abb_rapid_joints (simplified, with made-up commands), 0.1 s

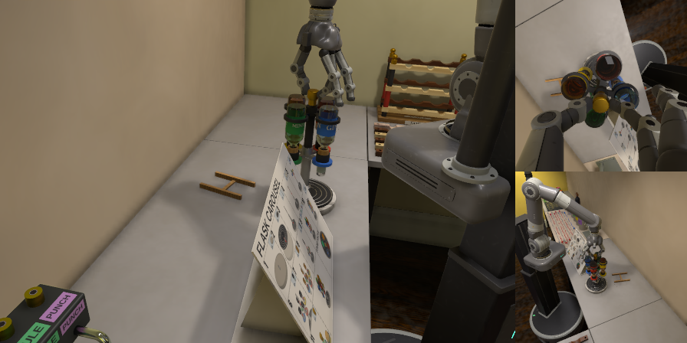R joints 0 5 27 121 -20 64 165, 429 181 351, 0 0 -100, -89 -46 0, 24, tips 0 -25 176, 30 95 176, 0 22 178, -30 94 177. Torso joints 839. Base. Camera -481 759 660, 80 -37 -47, -40 -91 3
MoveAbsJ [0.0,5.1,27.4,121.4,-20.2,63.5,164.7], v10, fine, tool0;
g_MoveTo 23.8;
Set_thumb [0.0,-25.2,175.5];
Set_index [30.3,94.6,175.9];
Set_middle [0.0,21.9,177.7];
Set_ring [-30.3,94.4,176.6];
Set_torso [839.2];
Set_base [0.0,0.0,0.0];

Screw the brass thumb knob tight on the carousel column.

MoveAbsJ [0.1,5.1,27.4,121.3,-20.2,63.7,164.1], v10, fine, tool0;
g_MoveTo 10.2;
Set_thumb [0.0,-22.2,174.5];
Set_index [30.3,95.5,175.8];
Set_middle [0.0,16.9,176.7];
Set_ring [-30.3,94.8,176.2];
Set_base [0.2,0.0,0.0];
